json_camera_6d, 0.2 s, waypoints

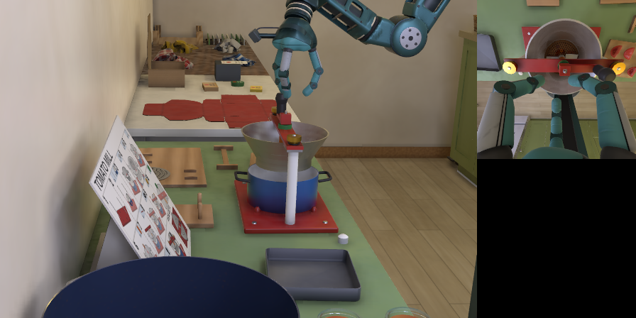R 123 -159 1545, -3 96 29, 43 -25 87, 46, tips 0 -31 152, 27 16 152, -27 16 153. Base. Camera 1356, 2 -96 -30
{"arm": {"position": [0.123, -0.159, 1.545], "rotation": [-0.903, -0.148, 0.403, 0.429, -0.253, 0.867], "gripper": 0.046, "thumb": [0.000, -0.031, 0.152], "index": [0.027, 0.016, 0.152], "middle": [-0.027, 0.016, 0.153]}, "base": [0.000, 0.000, 0.000]}

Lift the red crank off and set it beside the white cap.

{"arm": {"position": [0.115, -0.155, 1.565], "rotation": [-0.900, -0.151, 0.409, 0.436, -0.258, 0.862], "gripper": 0.046, "thumb": [0.000, -0.031, 0.152], "index": [0.028, 0.016, 0.152], "middle": [-0.027, 0.016, 0.152]}, "base": [0.000, 0.000, 0.000]}
